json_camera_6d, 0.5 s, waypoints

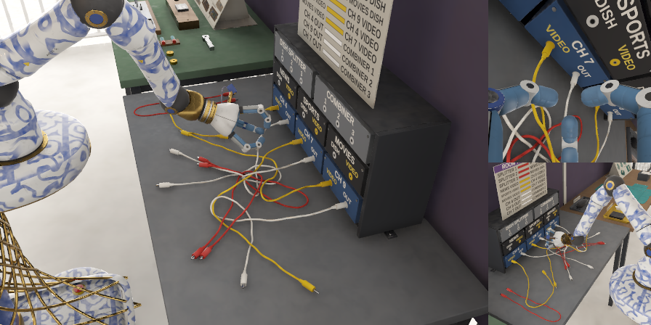R 56 -76 1255, 91 31 28, 24 16 -96, 28, tips 0 -22 133, 19 11 133, -19 11 133. Base. Camera 1628, -1 -80 -60
{"arm": {"position": [0.056, -0.076, 1.255], "rotation": [0.346, -0.936, -0.071, 0.240, 0.161, -0.957], "gripper": 0.028, "thumb": [0.000, -0.022, 0.133], "index": [0.019, 0.011, 0.133], "middle": [-0.019, 0.011, 0.133]}, "base": [0.000, 0.000, 0.000]}

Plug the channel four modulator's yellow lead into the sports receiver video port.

{"arm": {"position": [-0.045, -0.128, 1.335], "rotation": [0.638, -0.770, 0.021, 0.293, 0.217, -0.931], "gripper": 0.028, "thumb": [0.000, -0.022, 0.133], "index": [0.020, 0.011, 0.133], "middle": [-0.019, 0.011, 0.133]}, "base": [0.000, 0.000, 0.000]}
